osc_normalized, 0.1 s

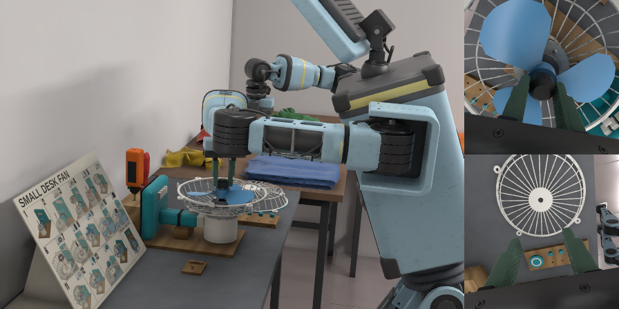R 441 -434 232, 0 -1 -100, -100 0 0, 52. L 462 -53 181, 0 0 -100, 93 36 0, 30. Base. Camera 121 1691 734, 17 -95 -26, -98 -19 5

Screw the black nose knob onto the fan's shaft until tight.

[0.000, 0.000, 0.000, 0.000, 0.000, 0.000, 0.06, 0.000, 0.000, 0.000, 0.000, 0.000, 0.006, 0.27, 0.000, 0.000, 0.000]
